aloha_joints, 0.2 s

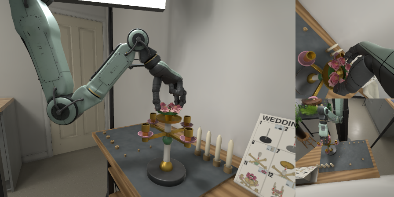R joints 30 7 133 7 -101 -30, 493 -207 1150, 0 -26 -97, 100 -1 0, 84, tips 19 2 148, 30 105 150, 9 106 149, -13 50 71. Torso joints 823. Base. Camera 100 -643 1277, 55 82 -18, 83 -55 3
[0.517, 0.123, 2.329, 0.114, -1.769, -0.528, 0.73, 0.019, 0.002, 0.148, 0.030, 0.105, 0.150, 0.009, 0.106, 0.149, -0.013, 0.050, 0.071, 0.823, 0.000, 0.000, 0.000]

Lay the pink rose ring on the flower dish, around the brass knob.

[0.517, 0.093, 2.308, 0.113, -1.717, -0.535, 0.60, 0.019, 0.006, 0.149, 0.030, 0.103, 0.150, 0.009, 0.103, 0.149, -0.013, 0.050, 0.071, 0.823, 0.000, 0.000, 0.000]
